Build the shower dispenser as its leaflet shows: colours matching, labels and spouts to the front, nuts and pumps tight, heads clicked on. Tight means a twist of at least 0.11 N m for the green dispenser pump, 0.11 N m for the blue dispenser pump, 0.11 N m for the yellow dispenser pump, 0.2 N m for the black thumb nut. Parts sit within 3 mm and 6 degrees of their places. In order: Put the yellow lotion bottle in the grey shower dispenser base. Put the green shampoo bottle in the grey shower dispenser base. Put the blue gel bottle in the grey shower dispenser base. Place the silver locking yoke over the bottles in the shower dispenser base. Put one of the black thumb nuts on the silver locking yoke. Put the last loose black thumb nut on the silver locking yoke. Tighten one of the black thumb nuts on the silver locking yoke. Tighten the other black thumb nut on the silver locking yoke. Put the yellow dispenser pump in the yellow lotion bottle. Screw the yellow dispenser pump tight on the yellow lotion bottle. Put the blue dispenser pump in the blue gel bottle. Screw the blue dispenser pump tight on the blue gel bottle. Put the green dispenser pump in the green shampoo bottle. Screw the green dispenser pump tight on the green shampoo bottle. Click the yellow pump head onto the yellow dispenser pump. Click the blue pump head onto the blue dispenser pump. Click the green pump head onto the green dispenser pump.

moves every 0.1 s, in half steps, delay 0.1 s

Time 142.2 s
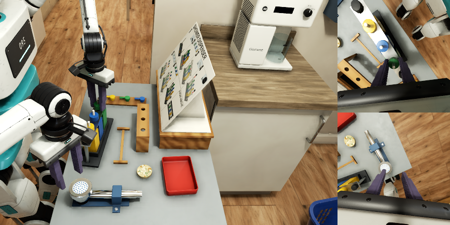C540 R450657360501600500447500415051e403598301 L451671452500600500424500565032e433556506

L502500501500614500500e522534531
L502500501500614500500
L502500501502614501500e517532522
L503500499502614501500
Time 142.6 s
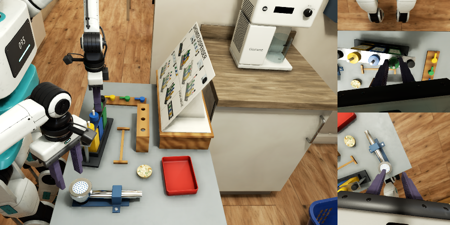C540 R449657360500600500447500415051e403598301 L451671452500600500501500600032e437563513

L503500499500614500500e513530516
L503500499500616500500
L503500499500616500500e510526513
L503500499500614500500
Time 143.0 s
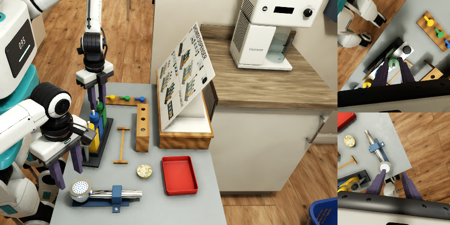C540 R449657360500600500447500415051e403598301 L451671452500600500585500553032e440570518

L503500499500614500500e509524510
L501500498500616500500
L501500498500614500500e508520508
L501500498500614500500
